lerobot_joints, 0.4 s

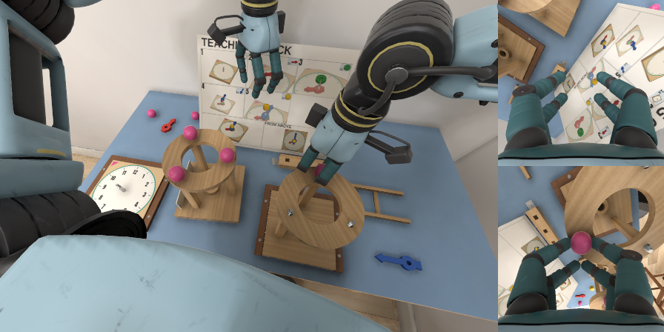R joints 127 27 -105 118 -60 74 96, 347 -23 201, 2 8 -100, -98 22 0, 22, tips 18 -19 131, 19 20 131, -19 8 127, -19 -9 127. L joints 124 36 -108 91 -63 92 98, 484 149 250, 1 -1 -100, 69 72 0, 42, tips 19 29 131, 19 -29 131, -19 -29 131, -19 29 131. Torso joints 542. Head 21 58. Camera 117 25 517, 49 19 -85, 36 -93 0
{"right_j1.pos": 127.1, "right_j2.pos": 27.0, "right_j3.pos": -105.3, "right_j4.pos": 117.8, "right_j5.pos": -60.1, "right_j6.pos": 73.5, "right_j7.pos": 96.0, "right_grip.pos": 20, "right_thumb_x.pos": 18.5, "right_thumb_y.pos": -18.8, "right_thumb_z.pos": 130.8, "right_index_x.pos": 18.6, "right_index_y.pos": 19.8, "right_index_z.pos": 131.0, "right_middle_x.pos": -18.6, "right_middle_y.pos": 7.9, "right_middle_z.pos": 127.1, "right_ring_x.pos": -18.6, "right_ring_y.pos": -8.7, "right_ring_z.pos": 127.3, "left_j1.pos": 123.7, "left_j2.pos": 35.7, "left_j3.pos": -107.6, "left_j4.pos": 91.5, "left_j5.pos": -63.3, "left_j6.pos": 91.9, "left_j7.pos": 98.4, "left_grip.pos": 37, "left_thumb_x.pos": 18.6, "left_thumb_y.pos": 29.0, "left_thumb_z.pos": 131.1, "left_index_x.pos": 18.6, "left_index_y.pos": -28.8, "left_index_z.pos": 131.2, "left_middle_x.pos": -18.6, "left_middle_y.pos": -28.7, "left_middle_z.pos": 131.0, "left_ring_x.pos": -18.6, "left_ring_y.pos": 28.7, "left_ring_z.pos": 130.9, "t1.pos": 541.9, "pan.pos": 21.3, "tilt.pos": 58.1}

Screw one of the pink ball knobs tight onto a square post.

{"right_j1.pos": 128.1, "right_j2.pos": 26.6, "right_j3.pos": -106.4, "right_j4.pos": 117.7, "right_j5.pos": -59.8, "right_j6.pos": 72.8, "right_j7.pos": 102.8, "right_grip.pos": 6, "right_thumb_x.pos": 18.7, "right_thumb_y.pos": 8.4, "right_thumb_z.pos": 117.5, "right_index_x.pos": 18.6, "right_index_y.pos": -18.5, "right_index_z.pos": 108.8, "right_middle_x.pos": -18.6, "right_middle_y.pos": -15.9, "right_middle_z.pos": 111.9, "right_ring_x.pos": -18.6, "right_ring_y.pos": 15.1, "right_ring_z.pos": 112.0, "left_j1.pos": 123.7, "left_j2.pos": 35.7, "left_j3.pos": -107.6, "left_j4.pos": 91.5, "left_j5.pos": -63.3, "left_j6.pos": 91.9, "left_j7.pos": 98.4, "left_grip.pos": 37, "left_thumb_x.pos": 18.6, "left_thumb_y.pos": 29.1, "left_thumb_z.pos": 131.1, "left_index_x.pos": 18.6, "left_index_y.pos": -29.0, "left_index_z.pos": 131.2, "left_middle_x.pos": -18.6, "left_middle_y.pos": -28.8, "left_middle_z.pos": 131.0, "left_ring_x.pos": -18.6, "left_ring_y.pos": 28.8, "left_ring_z.pos": 130.8, "t1.pos": 541.9, "pan.pos": 21.3, "tilt.pos": 58.1}
